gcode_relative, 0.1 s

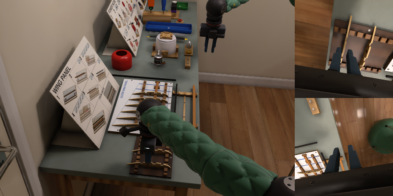R 658 -258 168, 0 1 -100, -98 -21 0, 21. L 749 373 45, 0 0 -100, 20 -98 0, 14. Camera 535 1076 878, 24 -75 -61, -95 -32 2

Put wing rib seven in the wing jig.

T1 G91 G1 X0.0 Y-0.1 Z0.0
T2 G91 G1 X0.1 Y-0.1 Z0.0
